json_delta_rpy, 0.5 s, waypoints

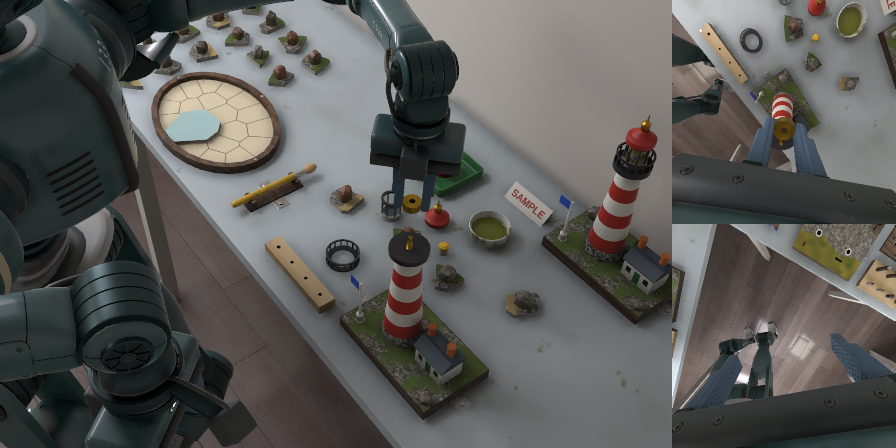R 347 -332 1176, 0 0 -100, 0 -100 0, 110. L 474 146 1063, -1 1 -100, 100 7 -1, 25. Base. Camera 583 -626 1850, -18 66 -73, 97 26 -1

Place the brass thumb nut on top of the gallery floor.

{"left": {"position": {"x": 8.6, "y": -36.8, "z": -9.3}, "rotation": {"roll": 0.0, "pitch": 0.0, "yaw": 1.5}, "grip": 0.14}, "base": {"forward": -0.1, "left": -0.2, "turn_left": 0.0}}
